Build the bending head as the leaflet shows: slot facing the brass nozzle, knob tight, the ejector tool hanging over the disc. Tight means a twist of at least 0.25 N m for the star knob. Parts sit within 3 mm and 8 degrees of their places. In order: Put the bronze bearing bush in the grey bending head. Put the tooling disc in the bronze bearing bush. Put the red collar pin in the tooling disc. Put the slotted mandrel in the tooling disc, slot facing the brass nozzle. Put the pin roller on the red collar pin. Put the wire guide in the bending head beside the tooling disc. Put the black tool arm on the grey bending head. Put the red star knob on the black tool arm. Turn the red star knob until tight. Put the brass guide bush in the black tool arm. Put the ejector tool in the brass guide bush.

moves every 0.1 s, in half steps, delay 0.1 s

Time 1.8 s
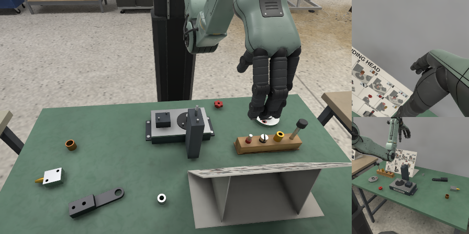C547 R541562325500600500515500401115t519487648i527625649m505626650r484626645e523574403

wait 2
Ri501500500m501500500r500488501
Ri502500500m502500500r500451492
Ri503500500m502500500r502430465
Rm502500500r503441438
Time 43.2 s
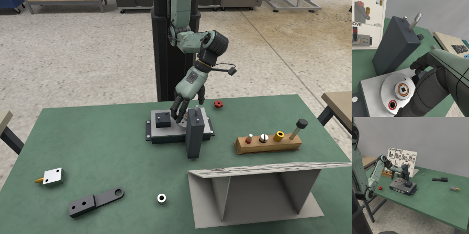C547 R517641387499600502427501432115t519487647i529626649m508616649r487549580e507611486

Rm501462450
Rm502486470
hold
Rm500498493
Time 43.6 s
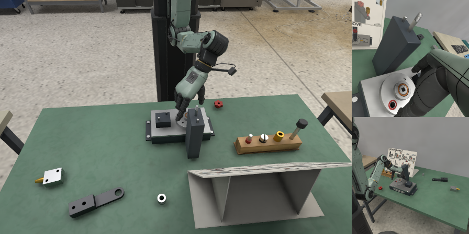C547 R517641387499600502427501432081t519487647i520620650m507554596r487549580e507611486

hold
hold
R514494503496502496500t500503501i499502499
R528488505490506492500t500507502i499500500
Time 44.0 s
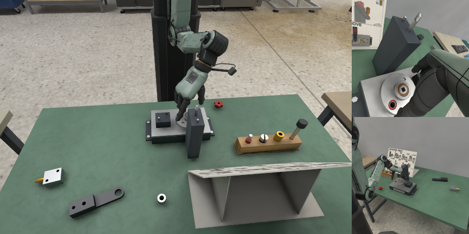C547 R517641387499600502427501432080t519487647i520620650m507553590r487549580e507611486

R546484508486510489500t500507502i500499500
R562478510483512485500t500514503i500492502m500500498r500500498
R570476513479514483500t500503500i500500499m501500500r500499500
R570478513479514481500t500503499i500498499m500500501
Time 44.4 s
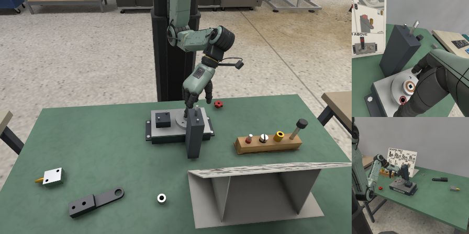C547 R527638388507599491422500437070t520496650i520617651m507553589r487549579e506610487

R570480509479514483500t500503498i500497498r500500501
R568484505477516483500t500507499i500497498
R566492498477514483500t500509500i500497498
R562498492477514485500t500505500i500496499
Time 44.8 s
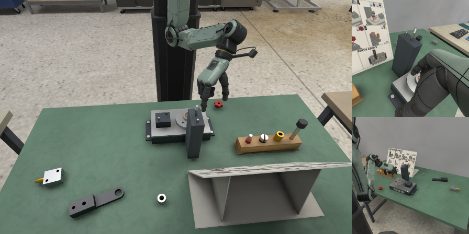C547 R542633389517595472415500447060t520503649i520610651m507552590r487548580e504610486

R558502488478514487500t500506500i500493500
R557506484480512487500t500505500i500490500
R553512476488512492500t500508500i500489500
R549516468498510498500t500509500i500489500
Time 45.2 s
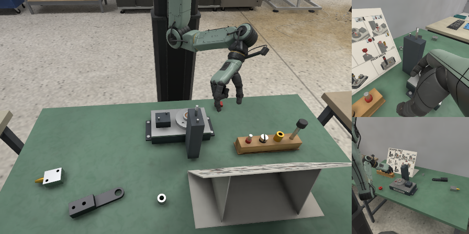C547 R556633386522586455410500456049t520510649i520603650m507553590r487549580e507611482

R547522462500508500500t500511500i500490500
R542528460500508500500t500510500i500490500
R536530459502508500500t500510500i500490500
R528528459502508498500t500509500i500495500
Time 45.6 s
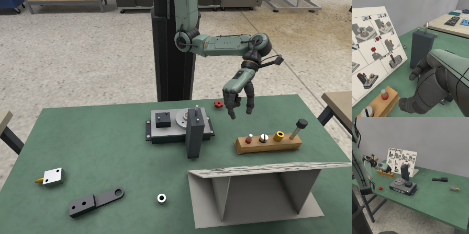C547 R566638378519586452407500463030t520522649i520589650m507552590r487549580e518610474

R519522469500506498500t500502500i500495500
R511514482t500503500i500496500
R504506492t500503499i500495499
R500502498500500500500t501517496i502484496m500500497r500500497
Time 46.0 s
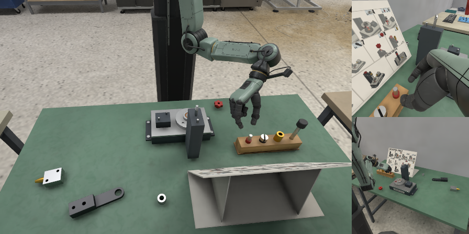C547 R571643371517586451405500467020t520528649i520582650m508552590r487549580e524609468

Rt500501500i500499500m501500500r500499500
Rt500505499i500495499m500500499r500500499
R502502498t499493502i498508502m500500502r500500502
R507510486i499505501
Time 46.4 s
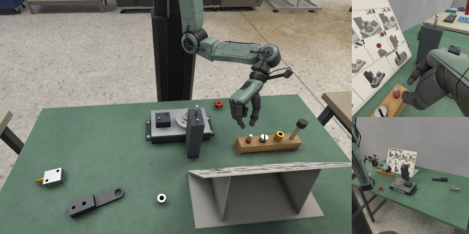C547 R571643371517586451405500467009t520536648i521576649m508552589r487548579e524609467

R509520474m500500501r500500501
R511528470
R509530472
R507526478
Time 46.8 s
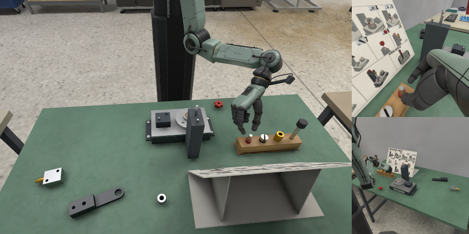C547 R573647366517586452405500467015t519532649i520580650m508552590r487548580e527608464

R505520486
R502512494
hold
hold
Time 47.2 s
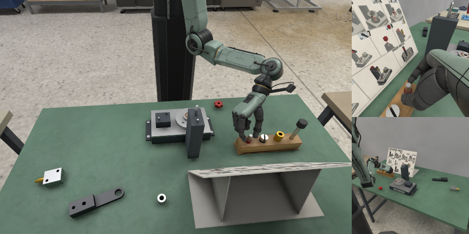C547 R574652363517586452405500467016t519532649i520580650m508552590r487548580e529607462

Rt500503500i500499500
Rt500506500i500496500
hold
Rt500505500i500495500
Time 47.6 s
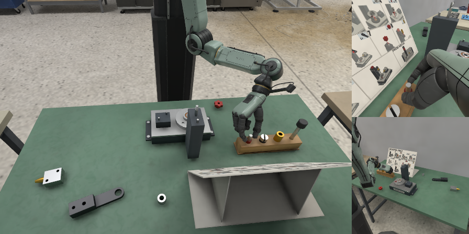C547 R574652363517586452405500467011t519535649i520578650m508552590r487548580e529607462

Rt500504500i500495500
Rt500504500i500495500
Rt500504500i501495500
Rt500504500i501495500
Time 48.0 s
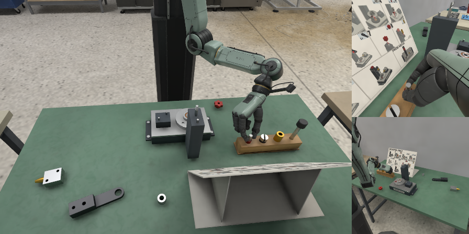C547 R574652363517586452405500467003t519540649i521572650m508552590r487548580e529607462

Rt500501500i500499500
Rt501505498i501495498m500500499r500500499
Rt501509497i501491497m500500496r500500496
Rt501512496i502489496
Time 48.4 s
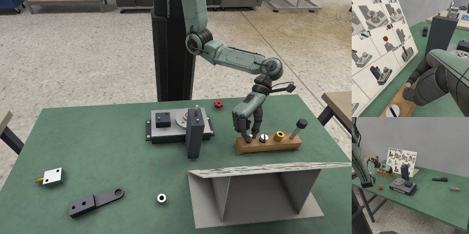C547 R574652363517586452405500467001t519542649i522571650m508552589r487548579e529607462

Rt501511497m500500496r500500496
Rm500500496r500500497
Rm500500496r500500497
Rm500500496r500501497
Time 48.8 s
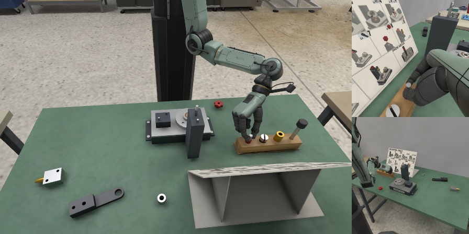C547 R574652363517586452405500467000t519542648i522570650m508553584r487548574e529607462

hold
R500496500t502511497m500500496r500501497
R500480500
R498464502m500500497r500501497
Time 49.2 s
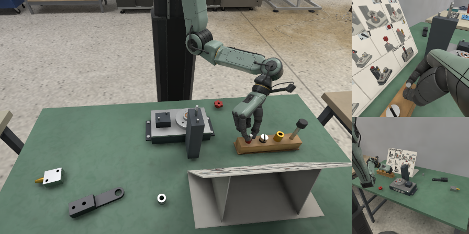C547 R574651363517586452405500467000t519542648i522570650m508553579r487550571e529607462

R486458509500502500500i501489497m500501497
R469456519500504500500
R449462532498510500500r500501499
R432470543498516500500
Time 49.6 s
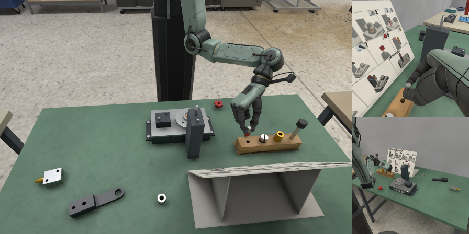C547 R569642366516586451405501470000t519542648i521570650m508554576r487550568e527608464

R420476551500518502500
R416478553500520502500
R414482555500520500500
R412486557500520500500
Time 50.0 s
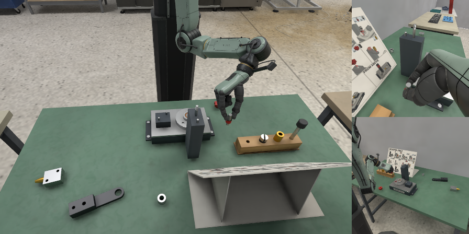C547 R551636377509585449401501483000t519542648i521570650m508554576r486551568e518610472

R412488557500520500500
R416492553500520502500
R426500545500518502500
R443506536500514502500
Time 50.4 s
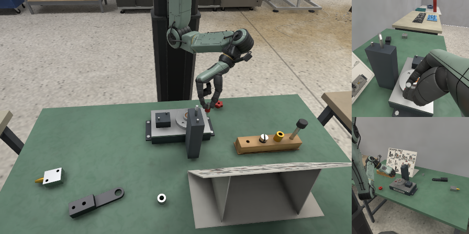C547 R532634389502585448400501497000t519542648i521570650m508554576r486551568e507611483

R463516523
R482522511
R492516506
hold
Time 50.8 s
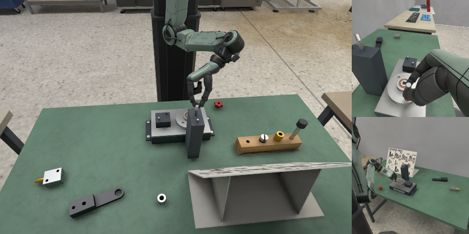C547 R525638393500585448400501502000t519542648i521570650m508554576r486551568e501610489

R500500500502502500500
hold
R500500500500500500500
R500500500
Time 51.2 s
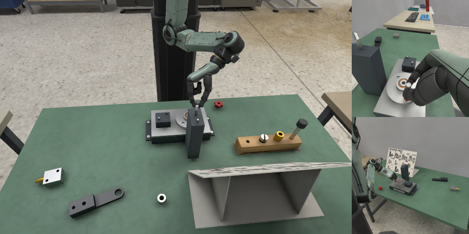C547 R525638393499586448400501502000t519542648i521570650m508554576r486551568e502610489

hold
R502500498502500500500
R502502498
R502504498502500500500
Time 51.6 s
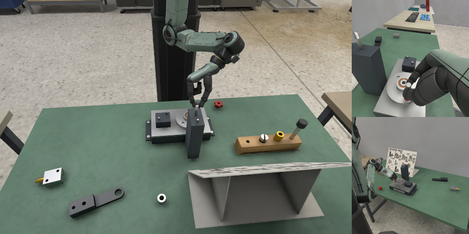C547 R525638393499586449400500502000t519542648i521570650m508554576r486551568e502610489

R500506500
R500506500
R500504500
R500504500
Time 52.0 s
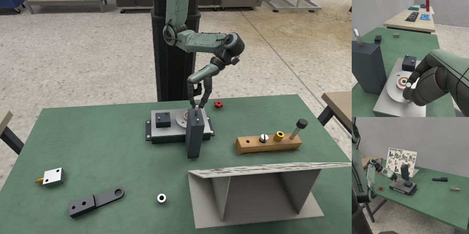C547 R525640393499586449400500502000t519542648i521570650m508554576r486551568e502610489

R500504500
R500504500
R500504500
R500508500
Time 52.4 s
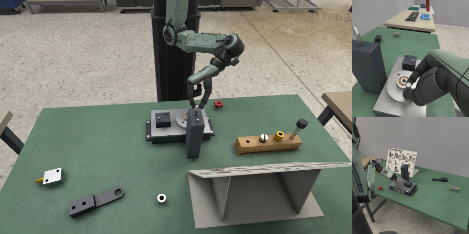C547 R525640393499586449400500502000t519542648i521570650m508554576r486551568e502610489

R500510500
R500510500
R500510502
R500510502
